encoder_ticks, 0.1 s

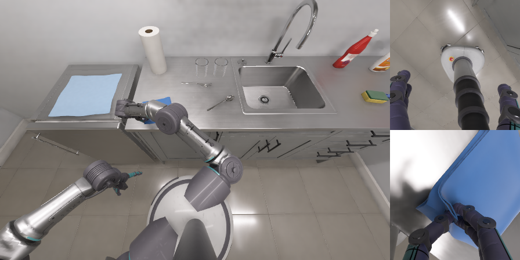R joints 116 -2 31 52 -54 -75 105, 467 -143 28, 14 -40 -91, 31 -85 42, 0, tips 0 -6 98, 8 3 99, -8 3 98. L joints 126 34 69 125 115 75 -8, 250 89 52, 0 0 -100, 0 -100 0, 83, tips 0 50 96, 8 -49 97, -8 -49 97. Torso joints 283. Camera 26 -46 593, 33 -34 -88, -71 -70 0
3366,2022,2396,2635,1434,1198,3243,0,0,-6,98,8,3,99,-8,3,98,3487,2440,2831,3475,3359,2896,1956,83,0,50,96,8,-49,97,-8,-49,97,283

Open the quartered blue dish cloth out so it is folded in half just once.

3361,2036,2389,2603,1446,1175,3232,0,0,8,91,8,-8,93,-8,-5,93,3487,2440,2831,3475,3359,2896,1956,83,0,50,96,8,-49,97,-8,-49,97,283
